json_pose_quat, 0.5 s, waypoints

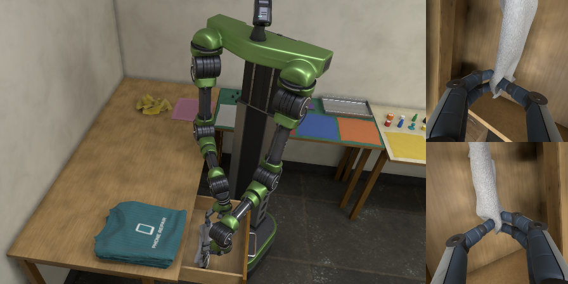R 365 73 724, 39 -21 -90, 40 -84 37, 7, tips 0 -11 143, 12 14 146, -12 13 145. L 495 153 722, 10 -53 -84, -54 69 -49, 3, tips 0 8 141, 12 -13 146, -12 -12 145. Base. Camera 1186 646 2113, -61 -45 -65, -62 78 5
{"right": {"position": [0.365, 0.073, 0.724], "rotation": [0.152, 0.944, 0.239, 0.170], "gripper": 0.007, "thumb": [0.000, -0.011, 0.143], "index": [0.012, 0.014, 0.146], "middle": [-0.012, 0.013, 0.145]}, "left": {"position": [0.495, 0.153, 0.722], "rotation": [0.029, 0.283, -0.917, 0.278], "gripper": 0.003, "thumb": [0.000, 0.008, 0.141], "index": [0.012, -0.013, 0.146], "middle": [-0.012, -0.012, 0.145]}, "base": [0.000, 0.000, 0.000]}

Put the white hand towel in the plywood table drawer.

{"right": {"position": [0.351, 0.096, 0.704], "rotation": [0.124, 0.948, 0.240, 0.169], "gripper": 0.000, "thumb": [0.000, 0.007, 0.134], "index": [0.012, -0.003, 0.139], "middle": [-0.012, -0.002, 0.139]}, "left": {"position": [0.482, 0.177, 0.703], "rotation": [0.038, 0.280, -0.926, 0.251], "gripper": 0.000, "thumb": [0.000, -0.006, 0.134], "index": [0.012, 0.003, 0.138], "middle": [-0.012, 0.002, 0.139]}}
